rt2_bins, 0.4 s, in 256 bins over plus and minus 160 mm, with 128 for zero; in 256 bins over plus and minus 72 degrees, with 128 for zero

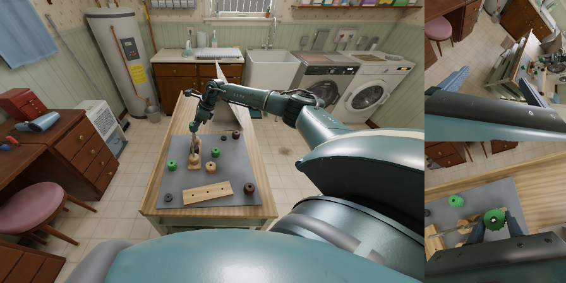R 604 -267 137, 26 37 -89, 83 -56 1, 42. L 354 413 347, 65 -41 -64, -23 -91 35, 110. Base. Head -32 44. Camera 98 -44 573, 61 -38 -70, -54 -84 0

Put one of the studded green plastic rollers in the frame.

0 128 128 90 128 128 128 171 128 128 128 128 128 128 0 128 128 128 128 128
